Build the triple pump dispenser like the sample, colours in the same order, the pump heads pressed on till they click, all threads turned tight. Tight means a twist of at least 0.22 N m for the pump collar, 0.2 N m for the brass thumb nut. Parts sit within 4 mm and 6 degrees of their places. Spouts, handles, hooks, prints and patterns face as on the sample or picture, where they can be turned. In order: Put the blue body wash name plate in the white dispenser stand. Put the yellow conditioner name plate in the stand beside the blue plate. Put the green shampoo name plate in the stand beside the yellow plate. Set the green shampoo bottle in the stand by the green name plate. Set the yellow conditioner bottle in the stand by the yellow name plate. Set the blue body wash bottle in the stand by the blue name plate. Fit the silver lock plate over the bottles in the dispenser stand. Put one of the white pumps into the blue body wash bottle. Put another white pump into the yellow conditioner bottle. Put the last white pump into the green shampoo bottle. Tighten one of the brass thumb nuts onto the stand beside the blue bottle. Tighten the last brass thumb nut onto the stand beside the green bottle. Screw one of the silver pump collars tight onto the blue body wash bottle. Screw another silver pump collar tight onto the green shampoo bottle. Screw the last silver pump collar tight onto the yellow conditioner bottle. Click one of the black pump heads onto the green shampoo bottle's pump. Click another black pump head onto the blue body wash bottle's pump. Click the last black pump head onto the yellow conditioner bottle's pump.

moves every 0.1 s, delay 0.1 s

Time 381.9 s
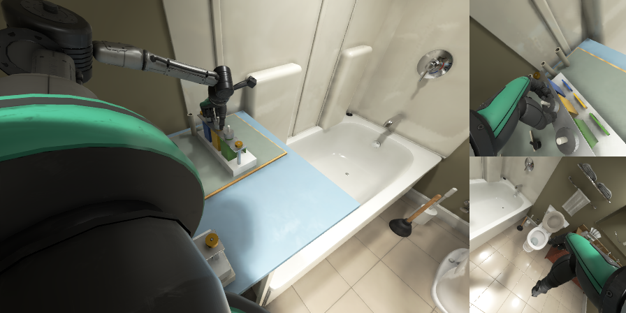C543 R650515218500600499575501566096t515488623i521606624m504606625r487607622l472604602e606531155 L485603402499600500542501409027t515475624i525434625m506434625r490457556l478459551e432521333 E550542

hold
L501499500500510500500
L501499500500521500500
L500498499500525500500
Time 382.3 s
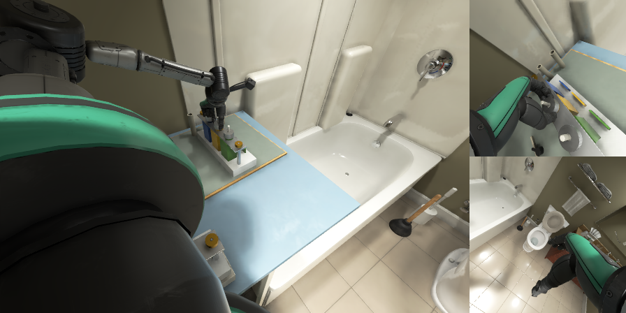C543 R650515218500600499575501566096t515488623i521606624m504606625r487607622l472604602e606531155 L485603402499600500532501405027t515476624i525434625m506434625r490457556l478459551e430520332 E550542

L500498499500523499500e498481491
L500498500500515499500
hold
hold
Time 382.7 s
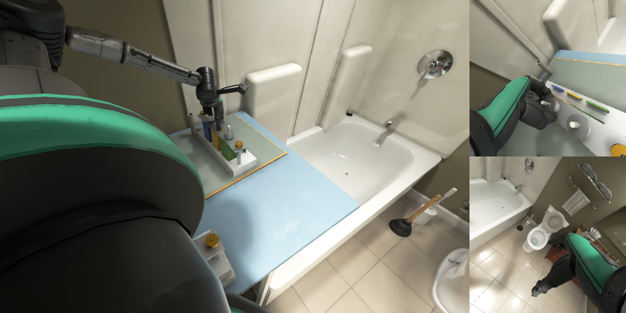C543 R650515218500600499575501566096t515488623i521606624m504606625r487607622l472604602e606531155 L485603402499600501501501400027t517476624i525434625m506434625r490457556l478459551e429513328 E550542

hold
L501498499501511500500
L501499499500521500500
L501499499500525500500
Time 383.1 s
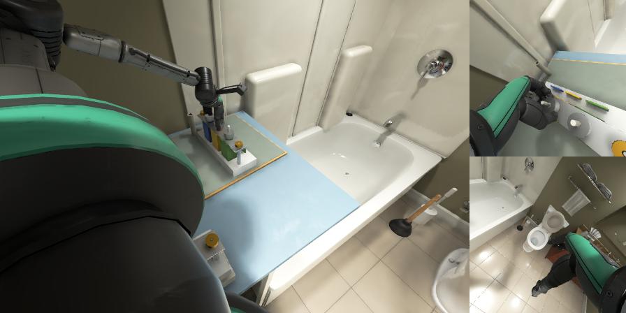C543 R650515218500600499575501566096t515488623i521606624m504606625r487607622l472604602e606531155 L485603402499600501495501400027t517476624i525434625m506434625r490457556l478459551e428512327 E550542

L501499499500525500500t499466487i496520493m500516493
L502498499500516500500
Lt495466487m500515494
hold
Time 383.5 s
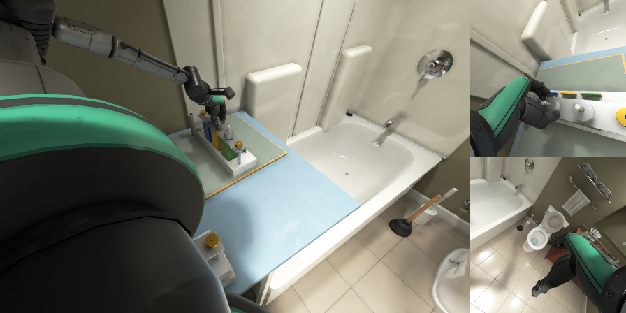C543 R650515218500600499575501566096t515488623i521606624m504606625r487607622l472604602e606531155 L485603403499600501465500407027t522476624i523433625m506435625r490457556l478459551e428510326 E550542

Lt493466487i499520493m499514494
L502499498t496474491i499515495m500511495
Lt497491498i499505499m500504499
Lt500501500i499500500m501500500
Lt500501500i500499500m500499500
Lt500501500i500498500m500498500
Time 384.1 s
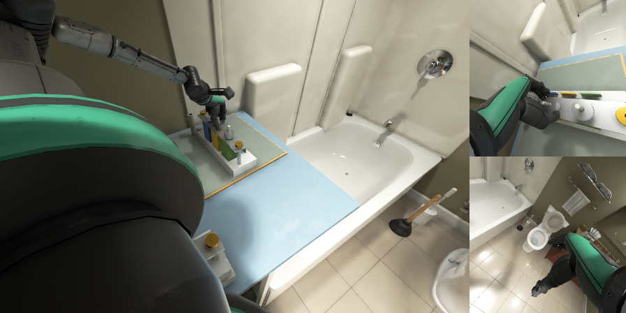C543 R650515218500600499575501566096t515488623i521606624m504606625r487607622l472604602e606531155 L485603403499600501464501407029t522477624i522432626m506434625r490457556l478459551e428510326 E550542

Lt500502500i500498500m500498500
Lt499505500i500495500m500494499r500501501l500501501
Lt496505500i501494500m501491499r500501502l500501504
Lt495503500r500502506l500501503
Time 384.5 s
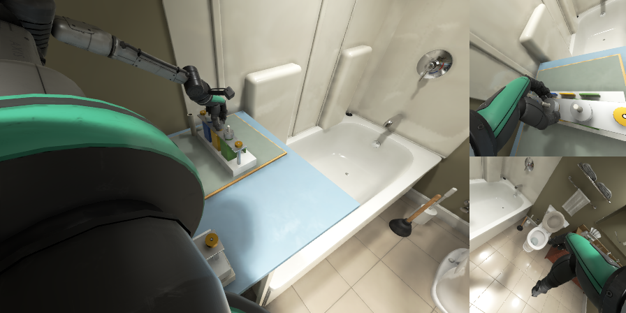C543 R650515218500600499575501566096t515488623i521606624m504606625r487607622l472604602e606531155 L485602403499600501463501407036t522480624i522429626m506430625r490457556l478459551e428510326 E550542

Lt495501500m500497500r500501504l501501506
L499500500500499500500t497500500r500501507
L499500500500493500500t498499500r500501505l501501504
L500500500500485500500r500501503
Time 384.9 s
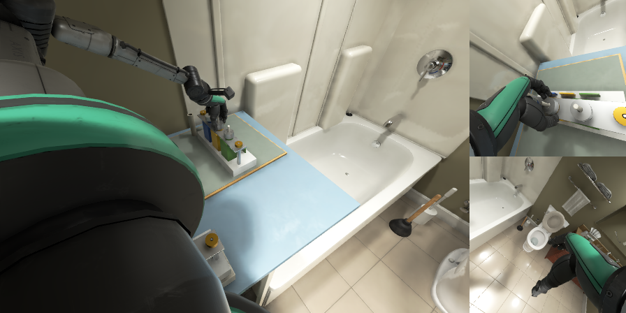C543 R650515218500600499575501566096t515488623i521606624m504606625r487607622l472604602e606531155 L485603403499600501464501407044t516483624i523424626m506424625r490459562l479461558e428510326 E550542

L500500500500474500500r500500501e502507505
L500499500500464500500
L501499500500460500500e505521513
L501499500500461500500
